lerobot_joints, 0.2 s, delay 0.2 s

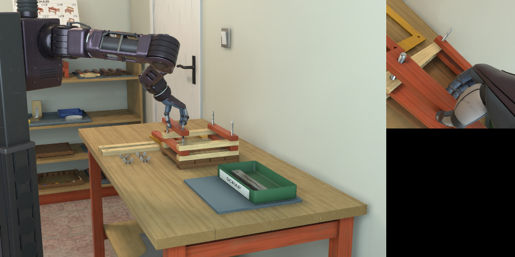R joints 83 76 -113 128 30 -70 103, 416 -309 137, 1 2 -100, 85 -52 -1, 27, tips 13 18 105, 18 57 106, 3 58 106, -10 56 103, -23 53 92. Torso joints 714. Base. Camera -1029 -1426 544, 79 57 -23, 58 -81 -1
{"j1.pos": 83.3, "j2.pos": 75.6, "j3.pos": -113.0, "j4.pos": 127.6, "j5.pos": 30.3, "j6.pos": -70.4, "j7.pos": 102.7, "grip.pos": 33, "thumb_x.pos": 12.7, "thumb_y.pos": 18.0, "thumb_z.pos": 104.9, "index_x.pos": 17.6, "index_y.pos": 57.4, "index_z.pos": 105.8, "middle_x.pos": 3.3, "middle_y.pos": 57.6, "middle_z.pos": 105.6, "ring_x.pos": -10.4, "ring_y.pos": 56.3, "ring_z.pos": 102.8, "little_x.pos": -22.5, "little_y.pos": 53.3, "little_z.pos": 92.0, "t1.pos": 714.5, "forward.pos": 0.0, "left.pos": 0.0, "turn_left.pos": 0.0}

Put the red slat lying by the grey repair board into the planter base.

{"j1.pos": 77.6, "j2.pos": 73.0, "j3.pos": -114.2, "j4.pos": 123.7, "j5.pos": 24.2, "j6.pos": -66.9, "j7.pos": 107.7, "grip.pos": 14, "thumb_x.pos": 12.7, "thumb_y.pos": 28.0, "thumb_z.pos": 102.9, "index_x.pos": 17.6, "index_y.pos": 53.4, "index_z.pos": 104.7, "middle_x.pos": 3.3, "middle_y.pos": 56.7, "middle_z.pos": 105.4, "ring_x.pos": -10.6, "ring_y.pos": 54.3, "ring_z.pos": 101.5, "little_x.pos": -22.7, "little_y.pos": 54.2, "little_z.pos": 92.1, "t1.pos": 714.5, "forward.pos": 0.0, "left.pos": 0.0, "turn_left.pos": 0.0}
